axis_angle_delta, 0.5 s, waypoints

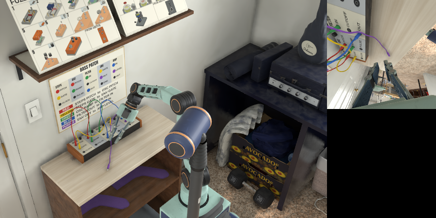R 501 101 132, -1 63 -77, -84 -42 -34, 20. Base. Camera -744 1004 1532, 55 -56 -62, -70 -71 1

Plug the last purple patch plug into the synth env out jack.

position: -1.1 5.1 -7.5; rotation: 0.03 0.86 0.51 28.3
base: 0.0 0.0 0.0
